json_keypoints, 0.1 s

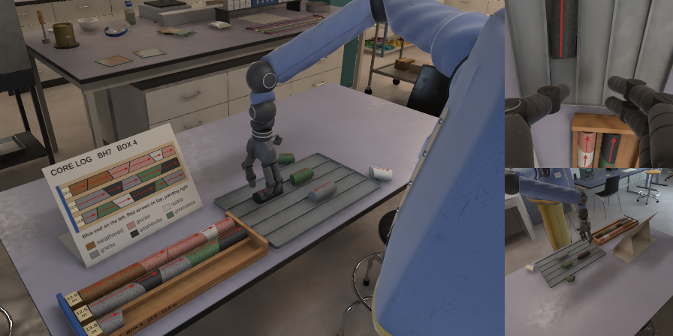R 641 -360 110, 2 1 -100, -94 34 -2, 48, tips 0 -36 176, 15 34 178, -15 34 178. Base. Camera 102 650 857, 42 -75 -51, -87 -49 0
{"arm": {"points": [638.0, -360.9, 230.2, 672.3, -371.8, 110.9, 608.7, -348.7, 109.7], "thumb": [0.0, -36.0, 176.5], "index": [15.2, 34.0, 178.2], "middle": [-15.2, 34.2, 178.3]}, "base": [0.0, 0.0, 0.000]}

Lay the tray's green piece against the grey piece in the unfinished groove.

{"arm": {"points": [630.4, -426.0, 230.7, 664.6, -437.6, 111.3, 600.9, -414.3, 110.1], "thumb": [0.0, -35.6, 176.3], "index": [15.2, 34.1, 178.2], "middle": [-15.2, 34.0, 178.3]}}
